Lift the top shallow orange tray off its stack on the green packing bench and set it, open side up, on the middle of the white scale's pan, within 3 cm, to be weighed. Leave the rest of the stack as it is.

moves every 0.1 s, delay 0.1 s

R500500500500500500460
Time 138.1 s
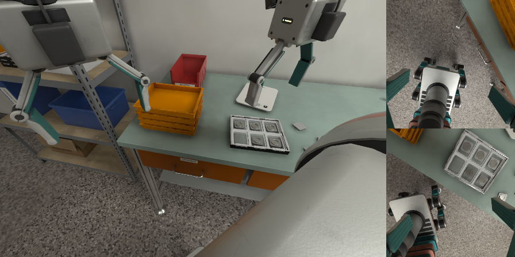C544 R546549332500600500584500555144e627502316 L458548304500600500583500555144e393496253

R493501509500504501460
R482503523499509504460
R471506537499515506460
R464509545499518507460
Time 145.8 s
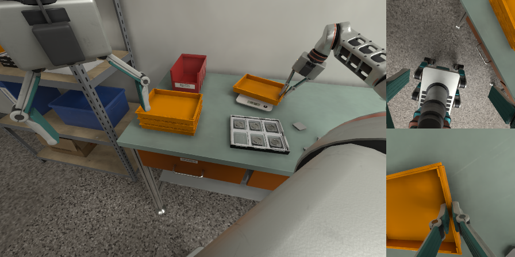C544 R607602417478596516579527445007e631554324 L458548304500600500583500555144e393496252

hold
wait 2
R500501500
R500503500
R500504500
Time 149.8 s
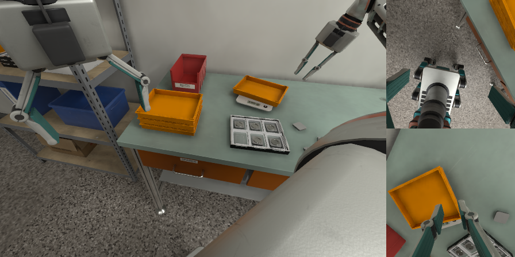C544 R614574413477596516565527429030e633543324 L458548304500600500583500555144e393496252

done
